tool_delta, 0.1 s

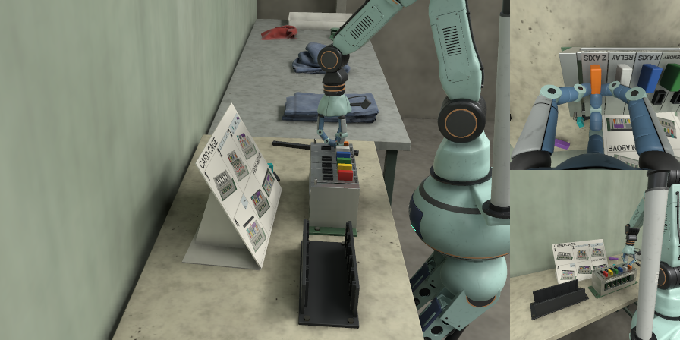R 239 665 1611, 7 99 -7, -57 -2 -82, 3, tips 0 -12 141, 9 9 142, -2 3 138. Base. Camera 1668, 0 42 91, 100 -1 0

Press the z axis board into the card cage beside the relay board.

R503500505501500501542t500534472i461473451m533479459 B500500500
